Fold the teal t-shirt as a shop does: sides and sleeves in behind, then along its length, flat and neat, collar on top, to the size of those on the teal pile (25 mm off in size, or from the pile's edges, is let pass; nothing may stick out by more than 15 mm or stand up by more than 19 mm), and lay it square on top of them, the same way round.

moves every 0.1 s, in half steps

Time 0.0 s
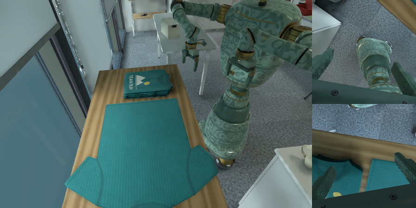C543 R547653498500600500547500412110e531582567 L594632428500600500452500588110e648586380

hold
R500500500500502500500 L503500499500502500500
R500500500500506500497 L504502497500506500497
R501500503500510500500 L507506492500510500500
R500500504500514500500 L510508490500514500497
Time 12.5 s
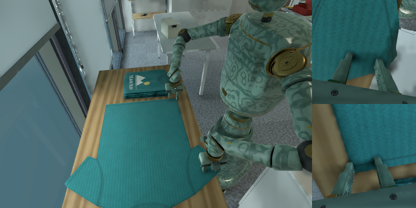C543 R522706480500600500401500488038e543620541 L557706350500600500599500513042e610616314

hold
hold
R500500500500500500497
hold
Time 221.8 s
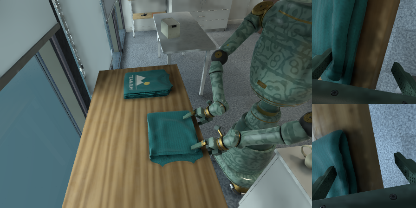C543 R546714435435573519575565510110e587629481 L552713381435573519575565510110e634622347

hold
hold
hold
L504504500
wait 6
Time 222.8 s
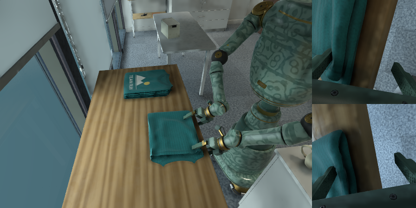C543 R547714435434573519575565510110e587630481 L553713382434573519575565510110e635622347

R506502501e497496498 L506504501
R508502502500500500500e497496498 L508504502500500500500
R511504501 L512504502
R514504503500500500500 L515504502500500500500
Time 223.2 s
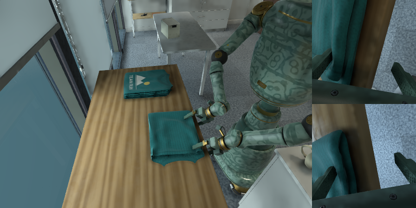C543 R547714435434572519575566510110e587629481 L554713382434572519575566510110e636623346

R519504504499500502500 L519504504499500502500
R519504504 L520506504
R519504504499500502500 L520506502499500502500
R520504502499500502500 L520504502501500503500
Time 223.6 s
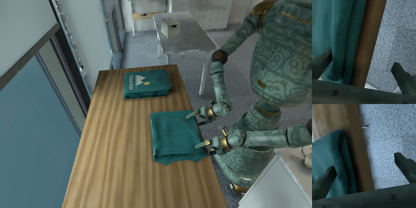C543 R551714436432571519573568509110e588630482 L557714382432571519573567509110e640625344

R519504504501500503500 L520504502501500503500
R520504504501500503500 L520504502501500503500
R521504503 L521504503499500502500
R519504504499500502500 L521504503499500502500
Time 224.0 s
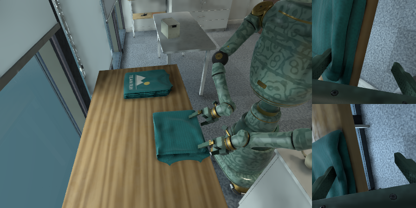C543 R555715436430569518571570510110e589632482 L561714383430569518571570509110e645628343

R519504504499500502500 L519504504501500503500e514506496
R519504504499500502500 L519504504501500503500e515506497
R519504504501500503500 L519504504499500502500
R519504504501502503500 L520504502499500502500
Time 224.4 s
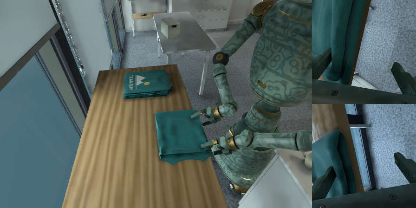C543 R558715437428567518569572509110e590633483 L564714383428567518569572509110e649629342

R519504504499502502500 L520504502501500503500
R517502503499500502500 L517504503501500503500
R514502503 L512504502
L509504500500500500500
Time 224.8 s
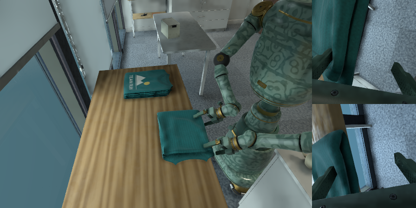C543 R561715437426565518567573509110e592635483 L567714384427565518567573509110e653631341

R504502500
L504502500
hold
R502502501
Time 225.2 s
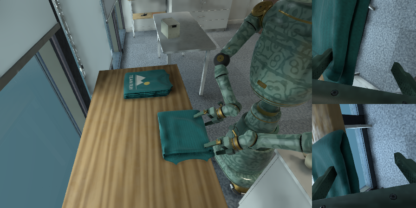C543 R561715437426565518567573509110e592635483 L568714384426565518567573509110e653632341

hold
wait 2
R497500501499500502492 L498500499499500502492
R496498500500500504484 L494498499500500504484
R496498500500500504500 L496498500500500504500
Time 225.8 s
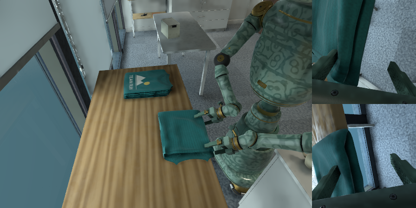C543 R560714437424563518565576509095e592635483 L567713383424563518565576509095e654632342

R496500500500500504491 L496500500501500503491
R493498501 L494498499500500504500
R493498501499500502491 L494500499500500504491
R491496500498500503500 L492498498498500503500
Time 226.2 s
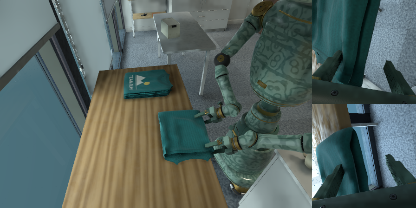C543 R559713437422560517562578508079e592635483 L565712383422560518561578508079e656634343

R493498501500500504491 L492500498498500503491
R491496500500500504500 L492498498500500504500
R493498501500500504491 L494498499500500504491
R493496501500500504500 L492496498500500504500
